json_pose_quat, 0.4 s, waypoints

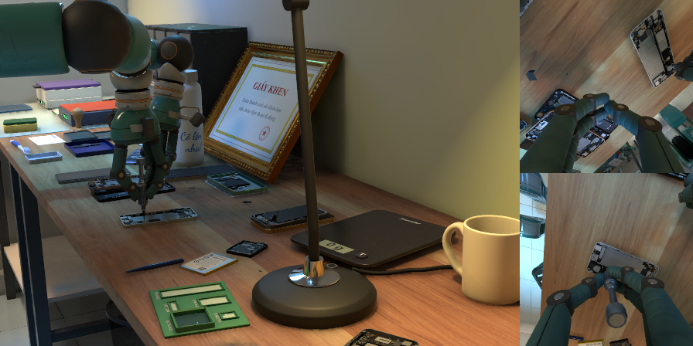R 513 -82 59, 0 0 -100, 95 31 0, 3, tips 0 -9 145, 12 9 146, -12 13 145. L 580 46 55, -29 -12 -95, -70 -65 29, 0, tips 0 6 145, 12 -4 146, -12 -3 146. Base. Camera 172 -1256 391, 43 87 -25, 90 -45 -2
{"right": {"position": [0.513, -0.082, 0.059], "rotation": [0.002, 0.587, 0.810, -0.001], "gripper": 0.003, "thumb": [0.000, -0.009, 0.145], "index": [0.012, 0.009, 0.146], "middle": [-0.012, 0.013, 0.145]}, "left": {"position": [0.580, 0.046, 0.055], "rotation": [0.112, 0.903, -0.400, -0.109], "gripper": 0.000, "thumb": [0.000, 0.006, 0.145], "index": [0.012, -0.004, 0.146], "middle": [-0.012, -0.003, 0.146]}, "base": [0.000, 0.000, 0.000]}

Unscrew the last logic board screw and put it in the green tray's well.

{"right": {"position": [0.513, -0.082, 0.063], "rotation": [-0.001, 0.589, 0.808, 0.000], "gripper": 0.000, "thumb": [0.000, 0.011, 0.134], "index": [0.012, 0.000, 0.142], "middle": [-0.012, -0.009, 0.134]}, "left": {"position": [0.580, 0.046, 0.054], "rotation": [0.115, 0.903, -0.400, -0.106], "thumb": [0.000, 0.004, 0.144], "index": [0.012, -0.002, 0.145], "middle": [-0.012, -0.002, 0.146]}, "base": [0.001, 0.000, 0.000]}
